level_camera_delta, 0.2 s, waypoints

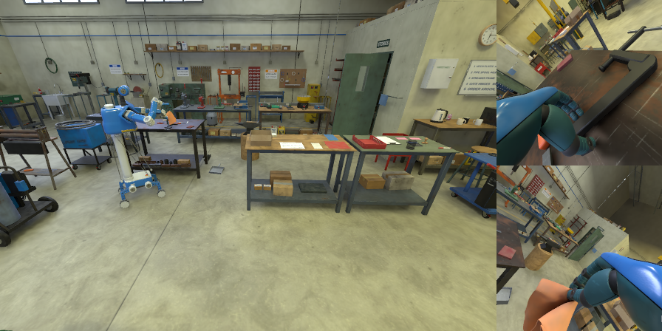R -1032 529 2779, 32 91 25, 73 -40 55, 0, tips 19 38 125, 22 52 126, 8 48 124. L -1304 883 3409, 0 100 0, -98 0 18, 46, tips 15 -17 124, 21 -77 125, 4 -77 125. Base. Camera 988, 0 43 90, 100 0 0

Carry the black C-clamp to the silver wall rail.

R500500500500500500500t500535482i496475488m498491495 L500500500500500500501t500500500i500500500m500500500 B500500500
